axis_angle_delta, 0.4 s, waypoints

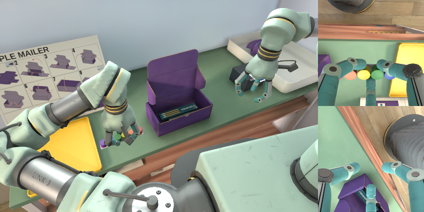R 393 -211 177, 0 0 -100, -64 77 0, 45, tips 0 -31 147, 26 15 147, -26 15 147. L 359 250 123, 5 2 -100, -65 76 -2, 26, tips 0 20 146, 17 -8 145, -21 -12 146. Base. Camera -33 234 665, 67 -18 -73, -26 -97 0

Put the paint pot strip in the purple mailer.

right position: 0.0 0.0 0.0; rotation: 0.15 -0.83 0.53 0.5; gripper: 4.5; thumb: 0.0 0.0 0.0; index: 0.0 0.0 0.0; middle: 0.0 -0.1 0.0
left position: 0.6 -11.0 0.0; rotation: -0.33 0.93 0.15 3.0; gripper: 1.2; thumb: 0.0 -0.7 -0.4; index: -1.1 0.2 -0.4; middle: 1.4 0.9 -0.6
base: 0.1 0.0 0.0
